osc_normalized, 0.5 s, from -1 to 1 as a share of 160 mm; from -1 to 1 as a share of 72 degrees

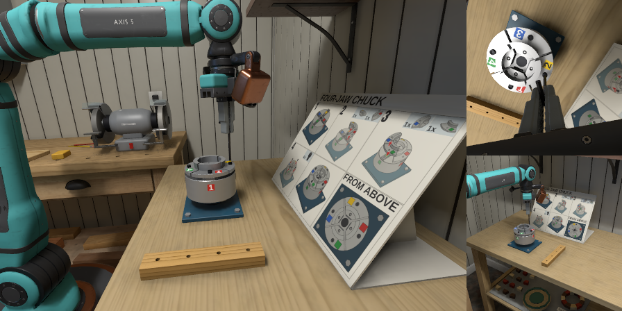R 646 -21 1046, 0 0 -100, 74 68 0, 5. Camera 646 -569 1134, 2 96 -28, 100 -3 -4

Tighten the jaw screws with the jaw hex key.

[-0.002, 0.000, -0.037, 0.000, 0.000, 0.000, 0.97]
